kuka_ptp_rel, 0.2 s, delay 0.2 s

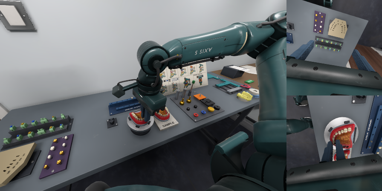R joints 131 43 -109 129 -65 79 -21, 330 -137 83, 9 2 -100, 98 18 9, 10. L joints -15 139 41 95 139 -98 34, 380 268 257, 0 0 -100, 0 100 0, 110. Torso joints 261. Base. Head -23 35. Camera 110 -34 346, 75 -32 -57, -39 -92 0

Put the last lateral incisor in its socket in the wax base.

R: PTP_REL {A1 -0.88, A2 0.15, A3 -2.06, A4 -6.29, A5 -2.53, A6 0.39, A7 -3.50}
L: PTP_REL {A1 -0.12, A2 0.10, A3 0.01, A4 -0.11, A5 0.01, A6 0.02, A7 -0.03}
